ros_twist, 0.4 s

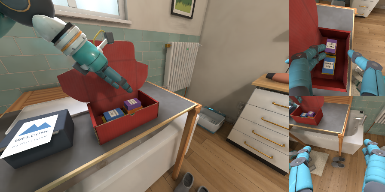R 482 -398 236, 45 63 -63, 81 -58 0, 126, tips 0 -75 146, 12 74 147, -12 74 147. L 489 98 166, 44 -47 -77, -73 -69 1, 53, tips 0 36 145, 12 -34 146, -12 -35 146. Base. Head 4 27. Camera 199 6 281, 89 6 -46, 7 -100 0

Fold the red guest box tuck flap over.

right_twist: {linear: {x: 0.000, y: 0.000, z: 0.000}, angular: {x: 0.00, y: 0.00, z: 0.00}}
right_gripper: {position: 0.126}
right_thumb: {thumb_x: 0.000, thumb_y: 0.000, thumb_z: 0.000}
right_index: {index_x: 0.000, index_y: 0.000, index_z: 0.000}
right_middle: {middle_x: 0.000, middle_y: 0.000, middle_z: 0.000}
left_twist: {linear: {x: 0.000, y: 0.000, z: 0.000}, angular: {x: 0.00, y: 0.00, z: 0.00}}
left_gripper: {position: 0.053}
left_thumb: {thumb_x: 0.000, thumb_y: 0.000, thumb_z: 0.000}
left_index: {index_x: 0.000, index_y: 0.000, index_z: 0.000}
left_middle: {middle_x: 0.000, middle_y: 0.000, middle_z: 0.000}
cmd_vel: {linear: {x: -0.009, y: -0.052}, angular: {z: 0.192}}
head: {pan: 0.00, tilt: 0.00}
